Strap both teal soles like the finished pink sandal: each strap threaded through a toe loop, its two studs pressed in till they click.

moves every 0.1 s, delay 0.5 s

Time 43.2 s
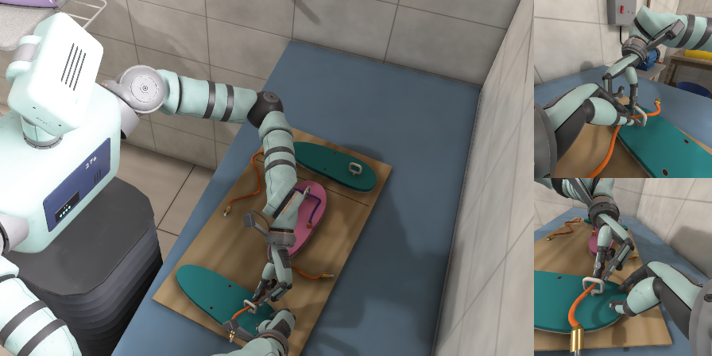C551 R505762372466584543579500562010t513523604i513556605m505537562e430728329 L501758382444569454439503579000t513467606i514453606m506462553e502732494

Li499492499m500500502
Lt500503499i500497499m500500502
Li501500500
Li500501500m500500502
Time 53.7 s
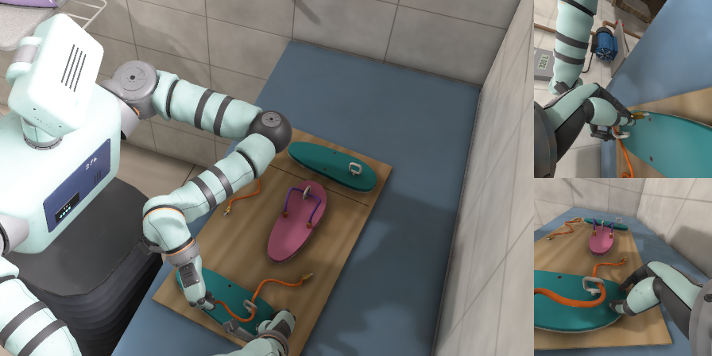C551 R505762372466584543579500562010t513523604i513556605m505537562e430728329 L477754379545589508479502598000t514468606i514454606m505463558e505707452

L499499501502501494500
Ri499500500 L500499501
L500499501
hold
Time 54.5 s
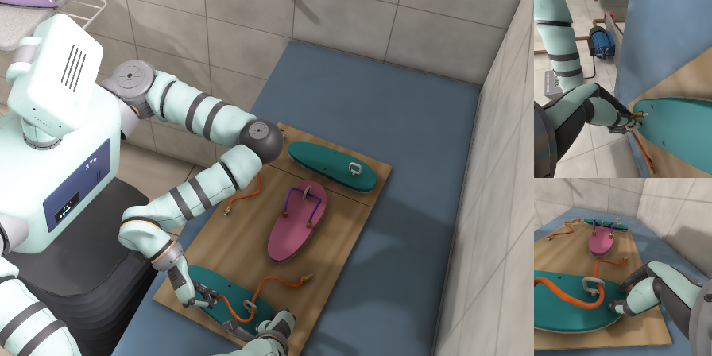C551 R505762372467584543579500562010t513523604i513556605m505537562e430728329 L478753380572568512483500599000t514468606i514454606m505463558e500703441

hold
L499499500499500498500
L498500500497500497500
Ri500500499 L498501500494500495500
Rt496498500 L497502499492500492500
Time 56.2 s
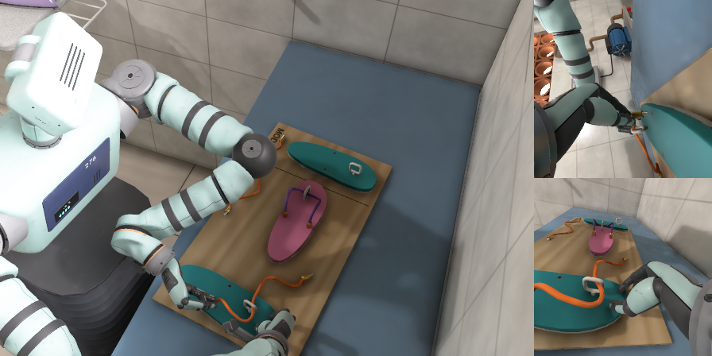C551 R505762372467584543579500562010t513523604i513554605m505537562e430728329 L477754379583555501485520597000t514468606i514454606m505463558e497709437

hold
hold
hold
Li501512496
hold
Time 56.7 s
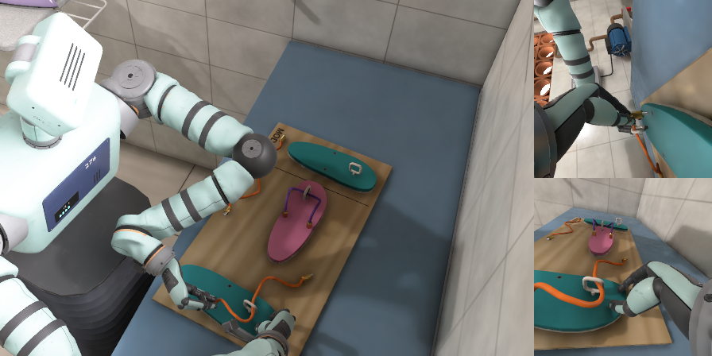C551 R505762372466584543579500562010t513523604i513555605m505537562e430728329 L477754379583555501485520597000t514468606i514453606m505463558e497709437

Rt495497500
hold
hold
hold
Rt495497500i500501501 L502498500
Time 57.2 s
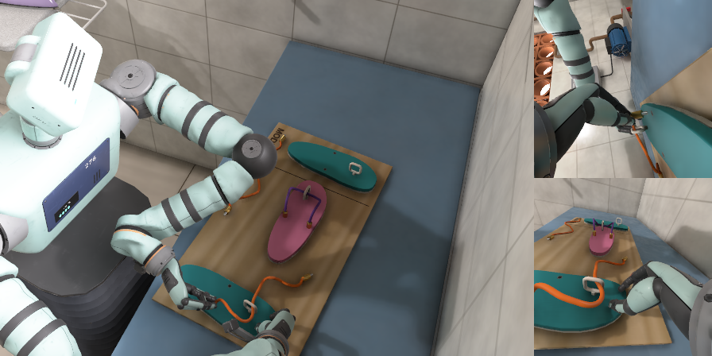C551 R505762372466584543579500562010t513524605i512556605m505537562e430728329 L477754379583555501485520597000t514467606i513453606m505463558e497709437

L504499499
hold
Rt495497500 L500500501
Ri500502500 L499501502
L499503502
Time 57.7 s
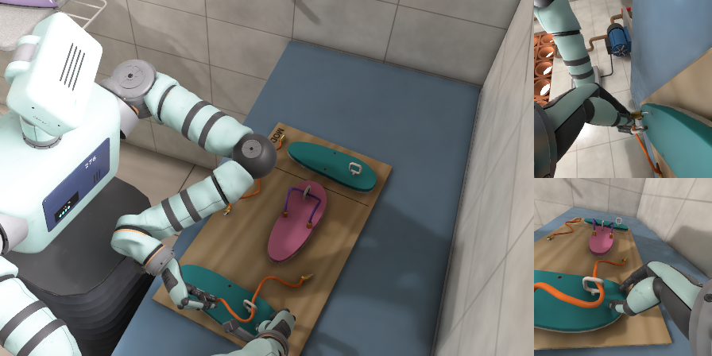C551 R505762372466584543579500562010t513523605i512556605m505537562e430728329 L477754379583555501485520597000t514467606i513453606m505463558e497709437

L499503501
L499503501
Rt496497500i500501500 L499502502
L499501502t500484495
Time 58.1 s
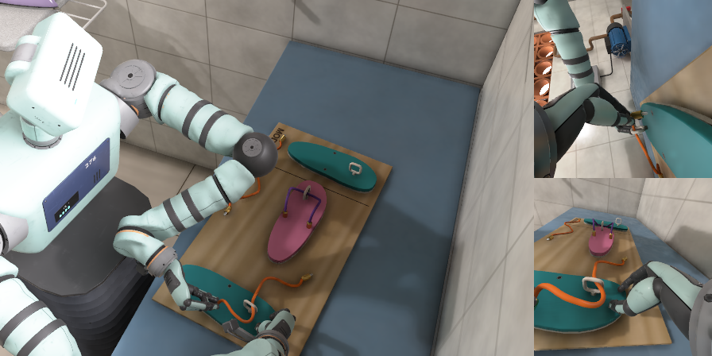C551 R505762372467584543579500561010t513523605i513555606m505537562e430728329 L478755379583555501485520597000t514467606i513453606m505463558e497709437

Lt500483495i502513496
Lt501482495i503515495m500500499
Lt501481494i503516494
Lt501480494i503517494
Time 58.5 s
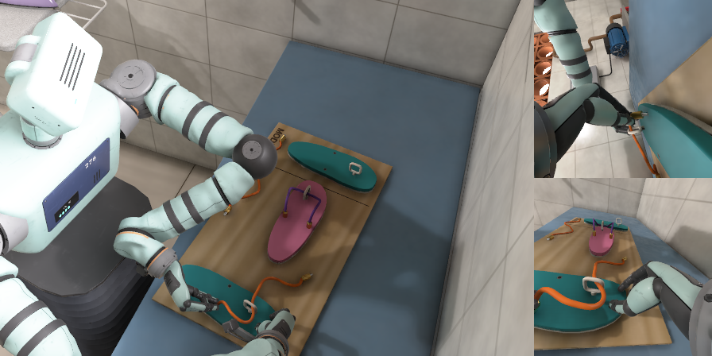C551 R505762372466584543579500562010t513523604i513556605m505537562e430728329 L478757379583555501485520597000t513467606i513453606m505463558e497710437

Lt500480493i502519493
Lt500479493i501521492
Lt500480492i499522491
L499500501t503479492i503523491
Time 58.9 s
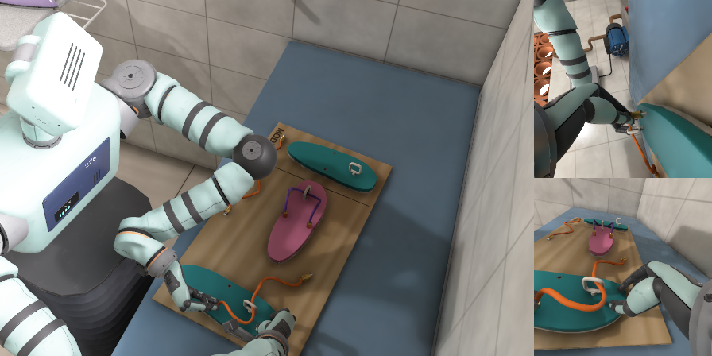C551 R505762372466584543579500562010t513523604i513556605m505537562e430728329 L478757379583555501485520597000t514466606i514453607m505463557e497710437

Ri499501500 Lt503479492
Lt504478491i503519491
Lt506477490i504521490m500500499
Lt503500500i500501500m500501501
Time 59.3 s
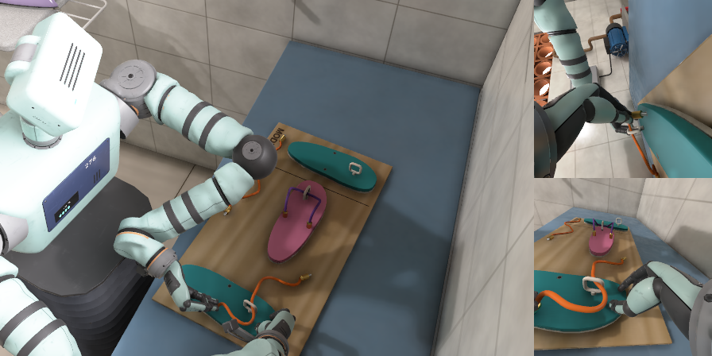C551 R505762372466584543579500562010t513523604i513556605m505537562e430728329 L478757379583555501485520597000t512463605i514455606m505463557e497710437

Rt496498501 Lt504503500m500501503
Lm500501504
Lt504489496i502512496
Lt504487495i502513495m500500497
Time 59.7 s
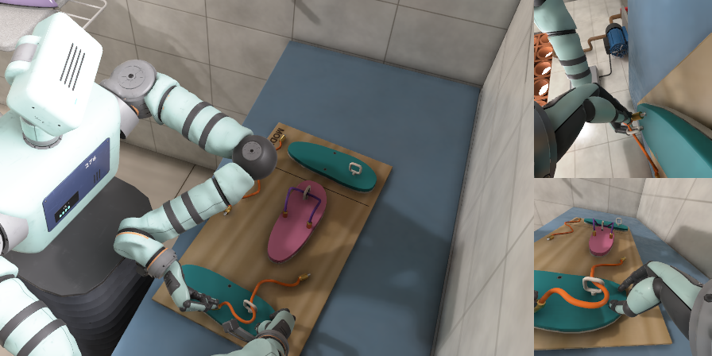C551 R505762372466584543579500562010t513523604i513556605m505537562e430728329 L478757379583555501485520597000t509461604i515458605m505463557e497711437

Ri500500501 Lt503492497i501508497m500500497
Lt503500500i499498500
Lt503500500m500500501
Ri500500499 Lm500500502
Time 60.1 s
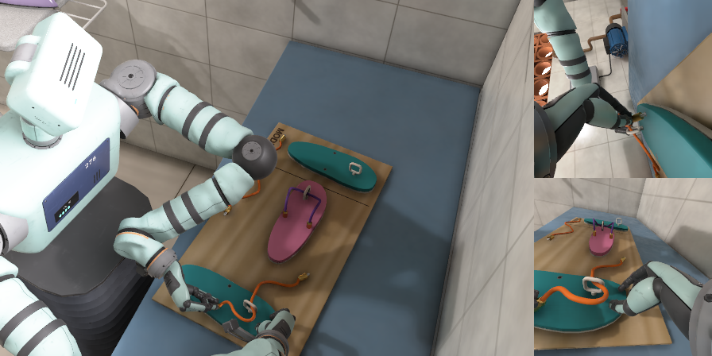C551 R505762372466584543579500562010t513523605i512556605m505537562e430728329 L478757379583555501485520597000t510465605i514456606m505464560e497711437

Lm500500503
Lm500500503
hold
Lm500499502
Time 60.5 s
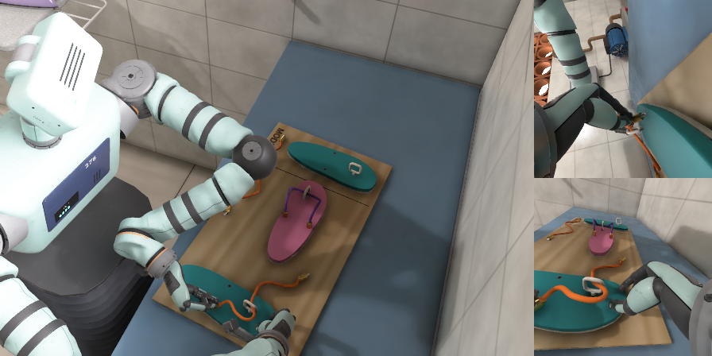C551 R505762372466584543579500562010t513523605i513555606m505537562e430728329 L478757379583555501485520597000t510466605i515459605m505464557e497711437

Rt496497500
Lt502498499m500500501
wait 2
Lt502496499i500499500
Rt495497500
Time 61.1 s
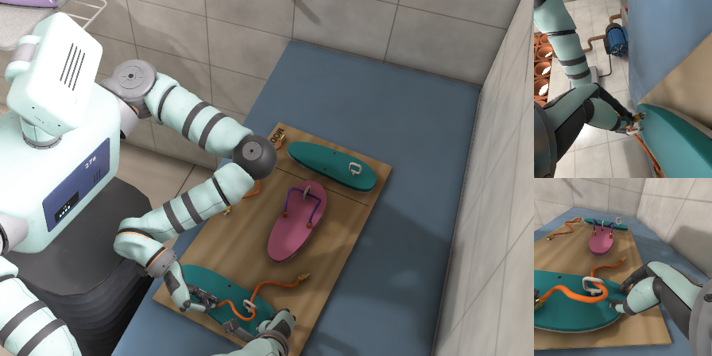C551 R505762372466584543579500562010t513523605i513555605m505537562e430728329 L478757379583555501485520597000t510467605i515459605m505463562e497711437

Lm500500499
L499499501t502497499
L498499502
L496499503
L495499504
L495499504500500501500
L495499504500501504500i501499500
L496499503500501508500
L499498502501501512500e507485508
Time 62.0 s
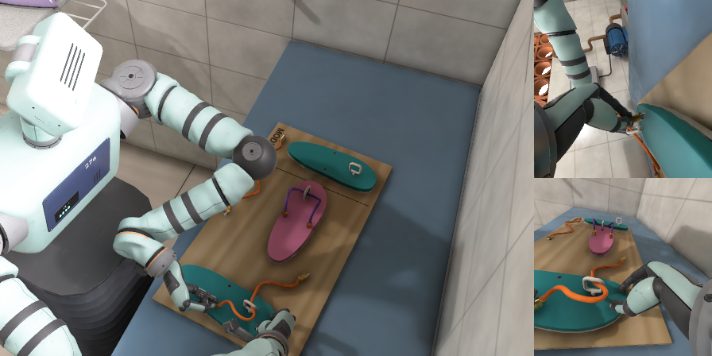C551 R505762372466584543579500562010t513523604i513555605m505537562e430728329 L477757379583555501485520597000t510467604i515459605m505464561e497711437

L501498502501501515500i500498500
L502498501501501517500
L502497501501502517500
L502497501501502517500
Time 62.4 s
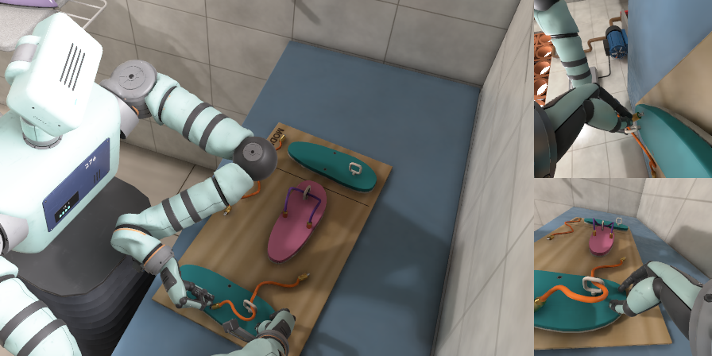C551 R505762372466584543579500562010t513523604i513555605m505537562e430728329 L475757381581559501485519597000t510467604i516459605m505464561e497712438

L502498501501502518500
L502499500501502518500
L502499500501502517500
Rt495497500 L502499501501502517500
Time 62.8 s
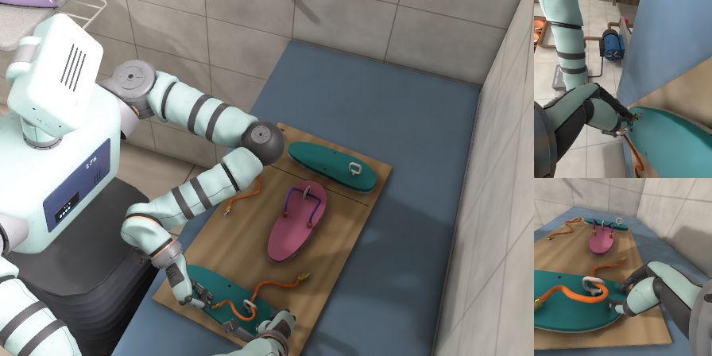C551 R505762372466584543579500562010t513523604i513555605m505537562e431728329 L475758381565576501483514598000t510467604i516459605m505464561e501707443

L502499501501501517500
L502499500501501516500
Ri500500501 L502498500501502514500
L501498500501501510500
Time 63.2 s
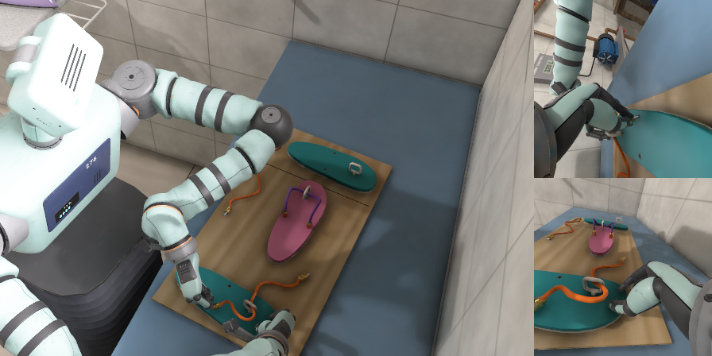C551 R505762372466584543579500562010t513523604i513555605m505537562e430728329 L476758381542591500483508598000t510467604i516459605m505464561e505705454

Ri500501501 L500499500500500506500
Li500497500
L500499500500500501500t501498499
Rt495498500
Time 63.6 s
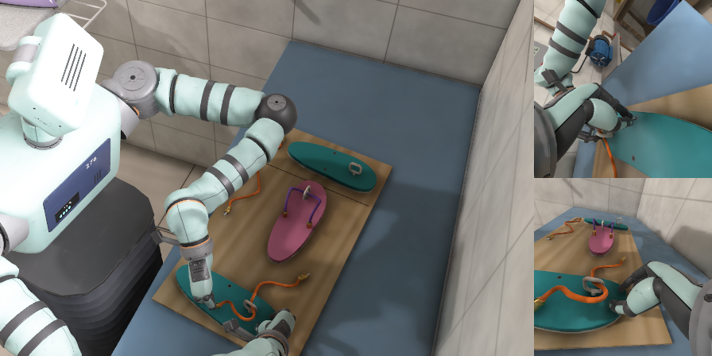C551 R505762372466584543579500562010t513523604i513555605m505537562e430728329 L476758381519598501484502599000t510467604i516459605m505464561e508705462

Lt501497499i500498500
Rt495499501i499502500 Li500499500m500500499
hold
Lm500500498
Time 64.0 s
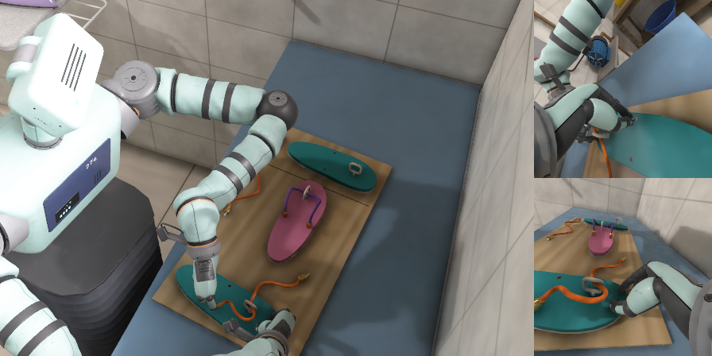C551 R505762372467584543579500562010t513522604i513555606m505537562e430728329 L476758381511599501485500599000t510467604i516459605m505464561e508706466

Lm500500499
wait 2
L499499501
hold
Rt496498500
Ri500501500
Rt496497499
hold
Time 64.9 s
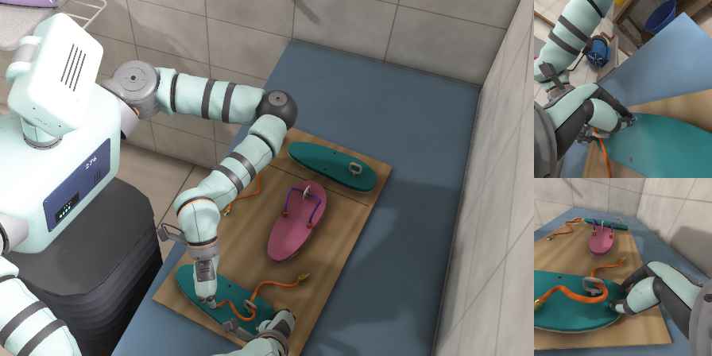C551 R505762372466584543579500562010t513523605i512556606m505537562e430728329 L476758381510599501485500599000t510467604i516459605m505464560e508706466

hold
Ri500501500
hold
hold
Li500498500
hold
Rt496499500
hold
hold
Rt495500501
hold
hold
hold
Ri500499500
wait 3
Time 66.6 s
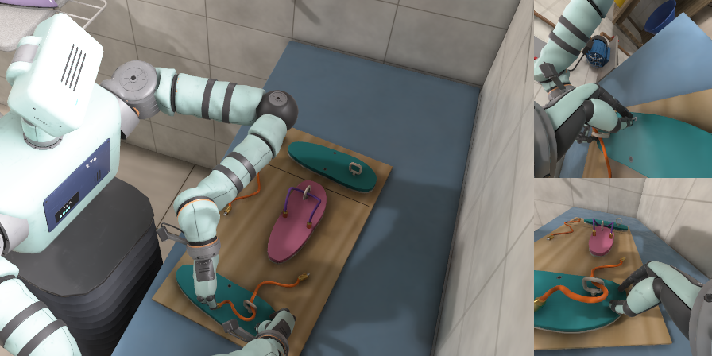C551 R505762372466584543579500562010t513523605i513556605m505537562e430728329 L476758381510599501485500599000t510467604i516459605m505464560e508706466

Rt495498500
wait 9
Rt495498499
hold
hold
Rt495498500
hold
hold
Ri500501501
hold
hold
Rt495499500i499502500
hold
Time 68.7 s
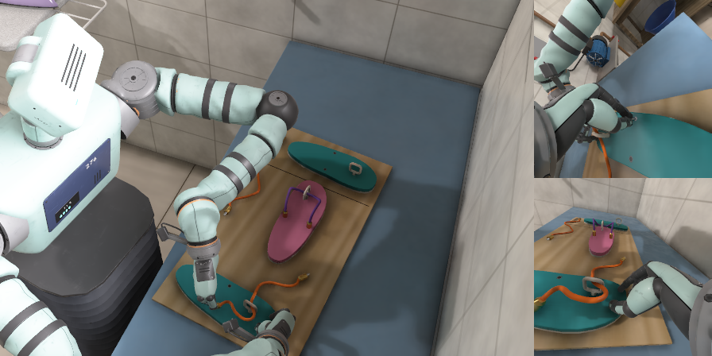C551 R505762372466584543579500562010t513523604i513555605m505537562e430728329 L476758381510599501485500599000t510467604i516459605m505464560e508706466

Rt495500501 Lt501498499
L500499500
Lt501497499
Li501498500
Ri501500500 Li501498500m500500499
hold
Ri500499500 Li500498500
Li500498500
Rt496498500 Li500498500
Rt496498499
hold
Li500499500
Ri500501500
hold
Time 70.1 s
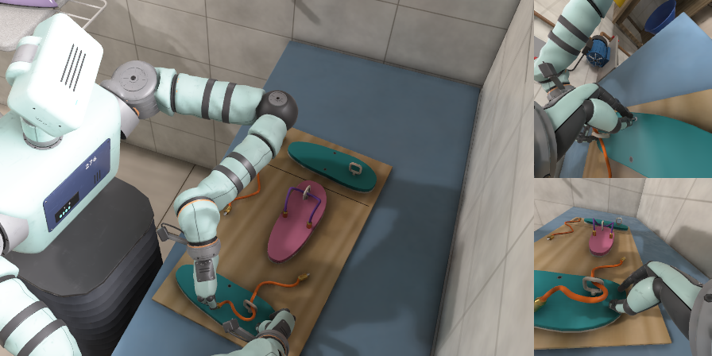C551 R505762372466584543579500562010t513523604i513555605m505537562e430728329 L476758381510599501485500599000t510466604i517459605m505464559e508706466

Li500498500
Li500498500
Lt502497499i500498500
Li500498500
Rt496499501 Li500498500
Li500498500
Ri500502501 Lt501496499m500500499
Ri500501500
Lt501498499i500498500
L499498500t501504500i499492501m500500502
Ri500499500 L499496501t501512501i499485502m500500504
L500495501t501513500i498481501m500500504
L500494500t501510500i498484501
L500493500500501501500t501504500i499493498e500493501
L502494500500502503500i499499499
Rt496498500 L504496500500503506500t501499500i499501499
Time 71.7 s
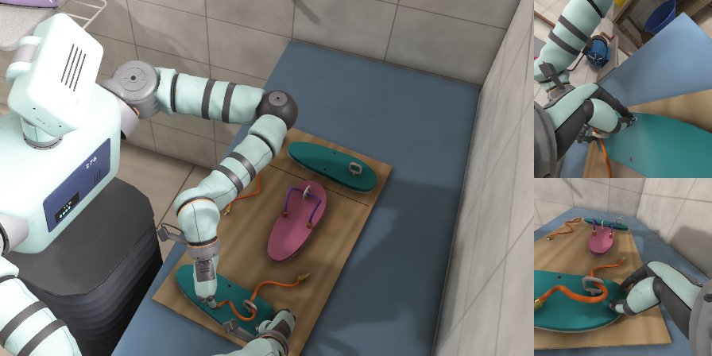C551 R505762372466584543579500562010t513523605i513556605m505537562e430728329 L476758381510599501485500599000t510467603i516459605m505464558e508706466

L506497500500505510500t501499500
L508498499500507514500
Rt496497500 L510498498500507516500
L510498498500507516500i499500500
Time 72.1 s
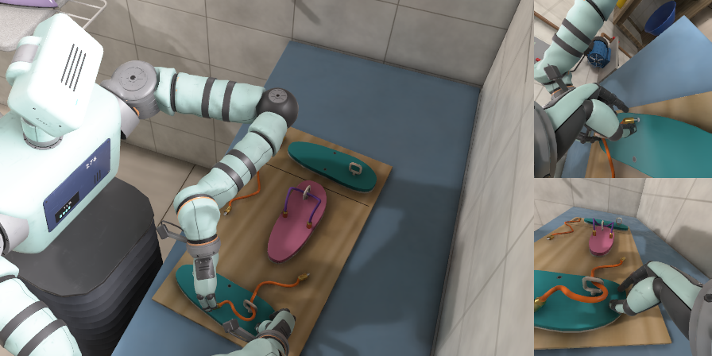C551 R505762372466584543579500562010t513523605i513555605m505537562e430728329 L476756381510600501485500599014t511479604i514442607m505464562e508703466

L510498498499508515500t500499501
Ri500501500 L509499498499508515500
L508499498499506513500
Ri499501500 L505499498499504509500
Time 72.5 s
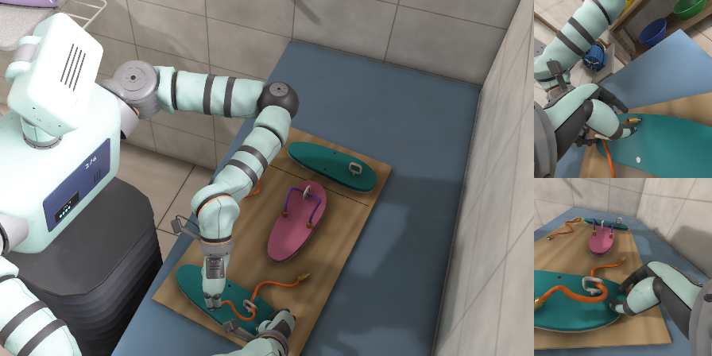C551 R505762372466584543579500562010t513523605i513555605m505537562e430728329 L478755381495600501493498600013t512478604i514443606m505464562e509704471

L502499499500503505500
hold
Rt496498500
hold
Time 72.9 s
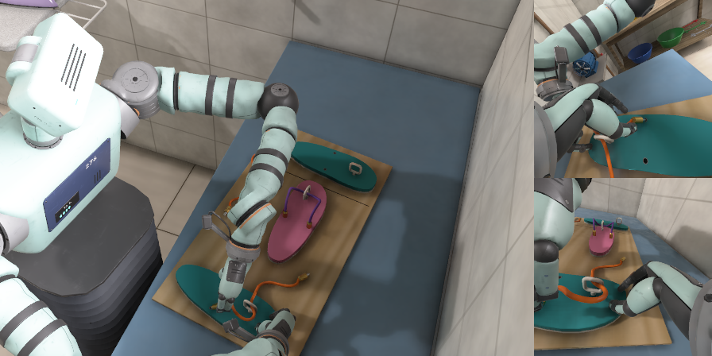C551 R505762372466584543579500562010t513523604i513555605m505537562e430728329 L482754380472596503505499600012t512478605i513443606m505464562e509709474

hold
L499504501500498500500
Rt496499500 L497508502500496501500
L497509502500495501500
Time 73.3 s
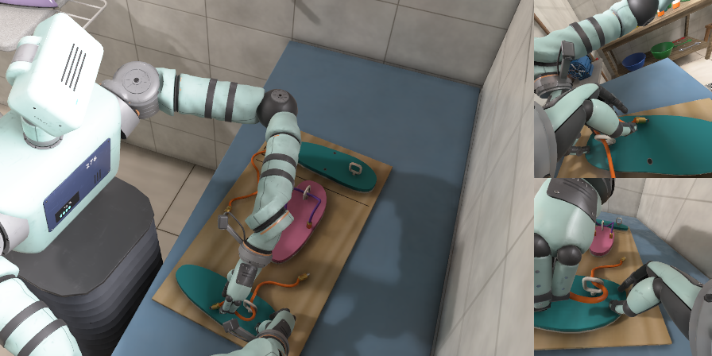C551 R505762372466584543579500562010t513523604i513555605m505537562e430728329 L484754379463593504510500600012t512477605i513443606m505464562e509712473

L498508501500496500500
L498504501500498500500i500501500
Ri500501501 L498501501500499500500
hold
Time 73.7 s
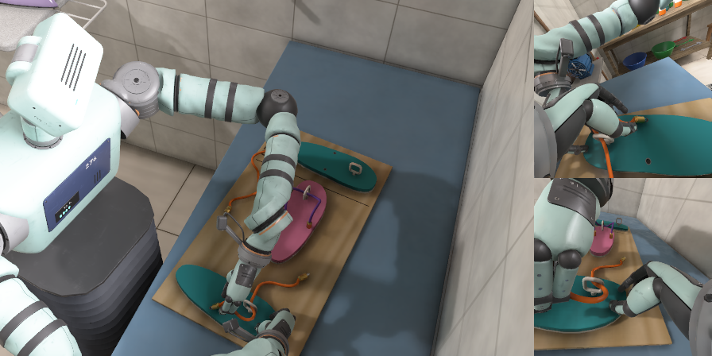C551 R505762372466584543579500562010t513523604i513555605m505537562e430728329 L483756379463593503508500600012t512477605i513443606m505464562e509712474

L500499500t500496500i500504500
Rt496500500 Lt500494500i500506500
Ri500502500 Lt500494500i500506500
Lt501494500i501507500
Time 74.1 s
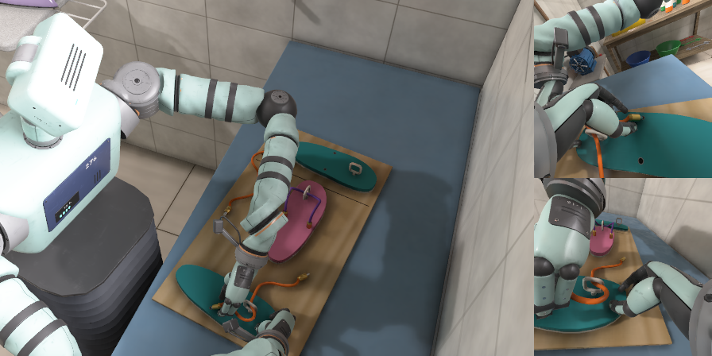C551 R505762372466584543579500562010t513523604i513555605m505537562e430728329 L482759380462592501503500600011t512477605i513443606m505464562e509714475

Lt501494500i501507500
Lt500494500i501507500
Lt500494500i501507499
Rt496500501 Lt500492499i501508498
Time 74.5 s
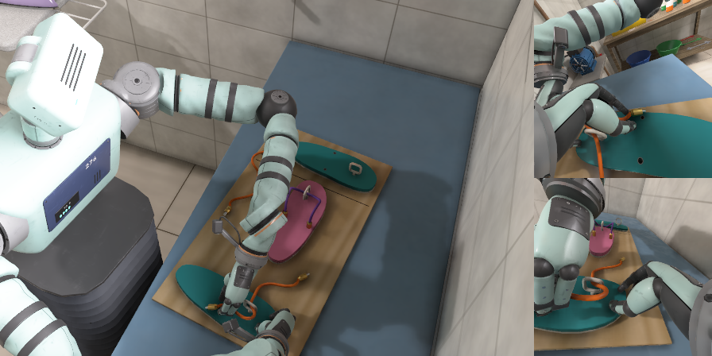C551 R505762372467584543579500561010t513523604i513555606m505537562e430728329 L482759380462593501503500600005t512474605i513447606m505464562e509714475

Lt500491499i501505499
Ri499501500 Lt501487496i502513496m500500499
Rt496499500 Lt502480492i504521492m500500497
Ri500499500 Lt502473489i505528487
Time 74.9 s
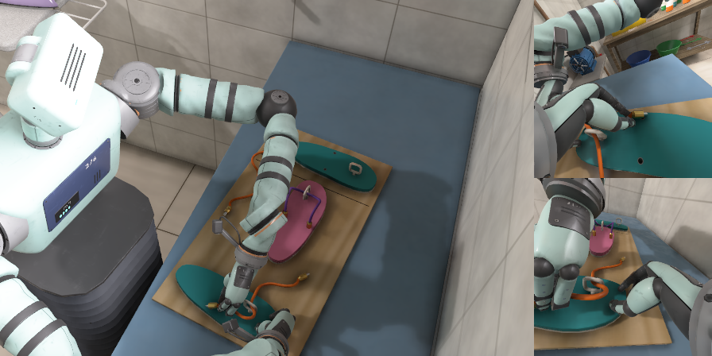C551 R505762372466584543579500562010t513523604i513556605m505537562e430728329 L482759380462593501503500600000t513469606i513453607m505464562e509714475

Lm500500497
Rt496498500 Lm500500497
L500499501
Lt502480493i504522491m500500497
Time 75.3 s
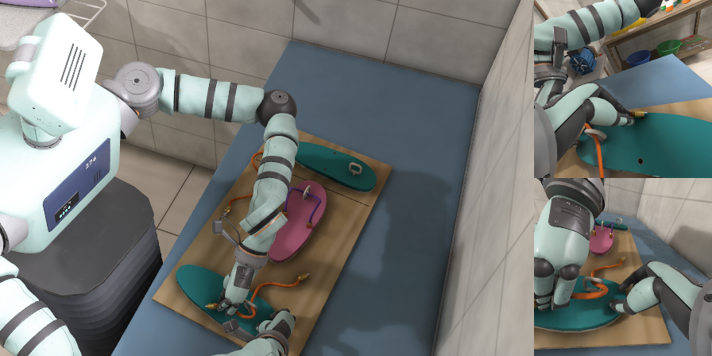C551 R505762372466584543579500562010t513524605i513556606m505537562e430728329 L482759380462593501503500600000t513467606i514453606m505464562e509714475

Lt501485495i503517494
L500499500m500500498
Rt496498499 Lm501500498
Lm501500498
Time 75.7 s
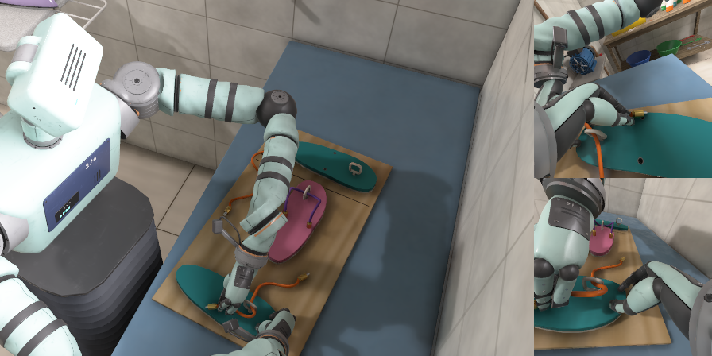C551 R505762372466584543579500562010t513523605i513556606m505537562e430728329 L482759380462593501503500600000t512466606i513453606m505463558e509714475

Ri500499499 Lm500500498
hold
Lm500499498
hold
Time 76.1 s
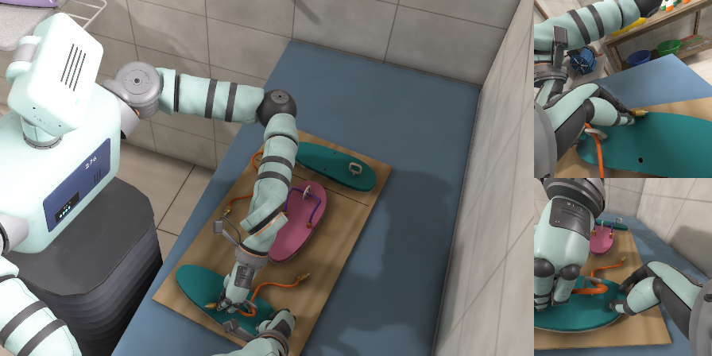C551 R505762372466584543579500562010t513523605i513556606m505537562e430728329 L483759380462593501503500600000t515467606i516453607m505463556e509714475

Rt496499501 L499498501500500497500
Ri500500501 L499497501499499494500
L498497500498499491500
Ri500501500 L496496500498500488500
